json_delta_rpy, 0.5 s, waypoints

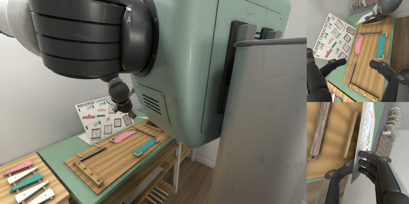R 655 -316 119, 52 -46 -72, 53 -48 70, 0, tips 0 -9 142, 23 10 144, 0 8 144, -23 6 143. L 498 15 323, 68 -35 -65, -73 -45 -52, 53, tips 0 36 132, 23 -103 129, 0 -34 134, -23 -102 129. Base. Camera -171 277 611, 79 -52 -32, -54 -84 2

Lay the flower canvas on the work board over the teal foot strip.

{"right": {"position": {"x": 21.8, "y": -20.0, "z": 71.3}, "rotation": {"roll": 0.5, "pitch": 1.1, "yaw": 0.2}, "thumb": {"thumb_x": 0.0, "thumb_y": 31.0, "thumb_z": -20.9}, "index": {"index_x": 0.0, "index_y": -20.5, "index_z": -9.3}, "middle": {"middle_x": 0.0, "middle_y": -18.1, "middle_z": -9.0}, "ring": {"ring_x": 0.0, "ring_y": -14.4, "ring_z": -6.5}}, "left": {"position": {"x": 0.3, "y": -0.1, "z": -0.2}, "thumb": {"thumb_x": 0.0, "thumb_y": 0.1, "thumb_z": -0.1}, "index": {"index_x": 0.0, "index_y": 0.5, "index_z": 0.8}, "middle": {"middle_x": 0.0, "middle_y": -0.4, "middle_z": 0.2}, "ring": {"ring_x": 0.0, "ring_y": 0.1, "ring_z": 0.1}}, "base": {"forward": -0.1, "left": 0.2, "turn_left": 0.0}}
